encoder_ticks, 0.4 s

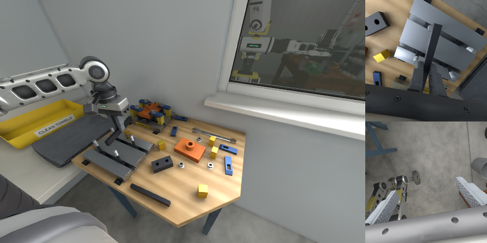R joints 116 101 -94 125 -81 111 -150, 269 -419 206, 0 0 -100, -7 -100 0, 110. L joints 86 90 -78 117 94 -97 -139, 332 406 156, 0 0 -100, -24 97 0, 11. Torso joints 431. Base. Camera 118 37 457, 71 34 -61, 43 -90 0
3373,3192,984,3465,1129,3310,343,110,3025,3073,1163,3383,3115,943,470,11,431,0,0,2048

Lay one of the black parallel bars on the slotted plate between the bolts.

3373,3193,983,3465,1129,3309,342,110,2988,3131,1139,3426,3094,1003,307,0,431,0,0,2048
